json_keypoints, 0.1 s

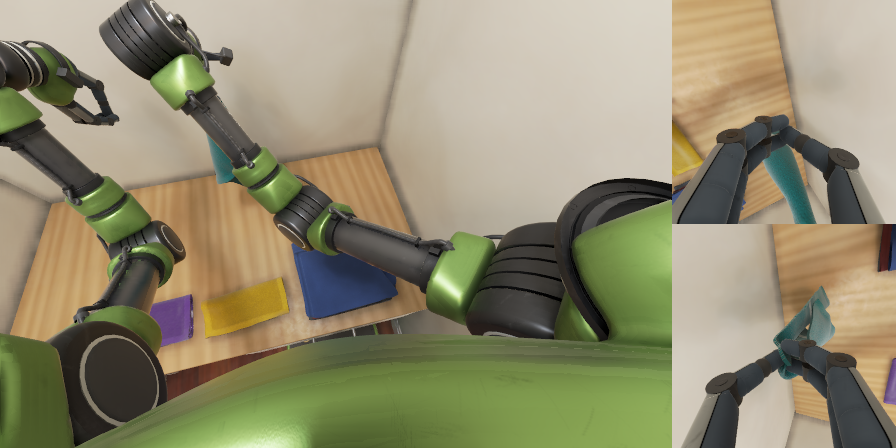R 646 162 1280, 34 2 -94, -94 2 -34, 0, tips 0 -7 142, 12 5 144, -12 7 144. L 637 383 1278, 34 2 -94, 90 -29 32, 0, tips 0 4 142, 12 -3 146, -12 -3 146. Base. Head -12 64. Camera 96 -10 1652, 43 -9 -90, -21 -98 0
{"right": {"points": [605.3, 159.7, 1392.4, 655.7, 162.0, 1283.0, 636.9, 162.3, 1276.2], "thumb": [0.0, -6.6, 142.0], "index": [11.5, 5.0, 143.9], "middle": [-11.5, 7.5, 144.3]}, "left": {"points": [596.5, 380.9, 1391.3, 645.8, 380.1, 1281.4, 627.7, 386.0, 1275.1], "thumb": [0.0, 3.9, 141.7], "index": [11.5, -3.4, 145.8], "middle": [-11.5, -2.9, 146.2]}, "base": [0.0, 0.0, 0.000], "head": [-0.211, 1.116]}

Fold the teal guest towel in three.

{"right": {"points": [605.2, 159.7, 1392.5, 655.7, 162.0, 1283.2, 636.9, 162.3, 1276.3], "thumb": [0.0, 14.1, 130.0], "index": [11.5, -11.7, 135.0], "middle": [-11.5, -9.8, 135.8]}, "left": {"points": [596.4, 381.0, 1391.3, 645.8, 380.2, 1281.5, 627.6, 386.1, 1275.1], "thumb": [0.0, 7.9, 143.4], "index": [11.5, -5.2, 146.4], "middle": [-11.5, -4.7, 146.8]}, "base": [0.0, -0.2, 0.000]}
